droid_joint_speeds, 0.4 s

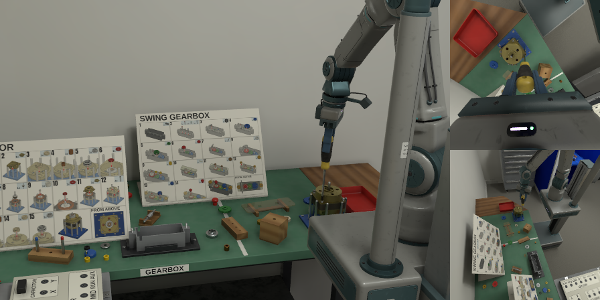R joints -34 8 -25 129 8 43 127, 412 77 271, 2 5 -100, -83 55 1, 31. Torso joints 598. Base. Camera -1018 715 846, 91 -21 -36, -22 -97 2

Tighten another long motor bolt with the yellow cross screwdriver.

[0.23, 0.04, 0.22, -0.09, -0.02, 0.13, -1.80, 0.80, 0.000, 0.000, 0.000, 0.000]
